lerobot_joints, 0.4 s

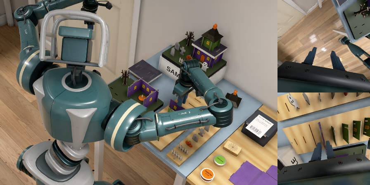R joints 107 48 -112 104 -80 79 -29, 458 -224 84, 0 1 -100, -99 15 0, 16. L joints 96 57 -77 94 95 -108 -16, 470 314 198, 0 -1 -100, -82 -57 1, 48. Torso joints 328. Base. Camera -681 -666 1320, 61 36 -71, 58 -81 9
{"right_j1.pos": 107.4, "right_j2.pos": 48.1, "right_j3.pos": -111.8, "right_j4.pos": 103.6, "right_j5.pos": -80.3, "right_j6.pos": 78.7, "right_j7.pos": -29.3, "right_grip.pos": 15, "left_j1.pos": 95.9, "left_j2.pos": 56.6, "left_j3.pos": -76.5, "left_j4.pos": 93.9, "left_j5.pos": 95.2, "left_j6.pos": -108.0, "left_j7.pos": -16.4, "left_grip.pos": 43, "t1.pos": 327.7, "forward.pos": 0.0, "left.pos": 0.0, "turn_left.pos": 0.0}

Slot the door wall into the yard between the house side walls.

{"right_j1.pos": 106.8, "right_j2.pos": 48.7, "right_j3.pos": -112.2, "right_j4.pos": 103.6, "right_j5.pos": -81.1, "right_j6.pos": 78.3, "right_j7.pos": -29.6, "right_grip.pos": 15, "left_j1.pos": 95.9, "left_j2.pos": 56.6, "left_j3.pos": -76.5, "left_j4.pos": 93.9, "left_j5.pos": 95.2, "left_j6.pos": -108.0, "left_j7.pos": -16.4, "left_grip.pos": 43, "t1.pos": 327.7, "forward.pos": -0.1, "left.pos": 0.1, "turn_left.pos": 0.0}
